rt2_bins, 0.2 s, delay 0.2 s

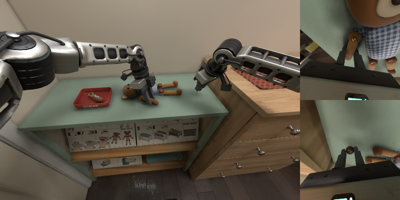R 541 -282 54, 40 -5 -92, -35 92 -20, 25. L 506 -41 18, -19 -28 -94, 83 -56 0, 24. Base. Camera 123 -7 372, 73 -6 -68, -8 -100 0

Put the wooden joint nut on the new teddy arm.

0 128 128 128 128 128 128 211 128 128 128 128 128 128 172 128 128 128
